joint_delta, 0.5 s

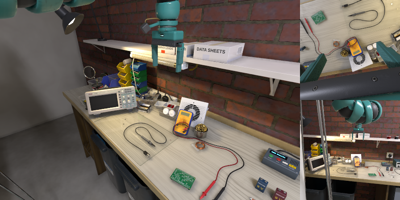R joints 58 35 -34 3 15 -36 13, 722 -244 1183, 0 0 -100, 0 100 0, 110. Torso joints 831. Camera 292 -644 1331, 58 68 -45, 75 -66 -2

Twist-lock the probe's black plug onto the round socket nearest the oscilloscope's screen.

R481507499485488511460460
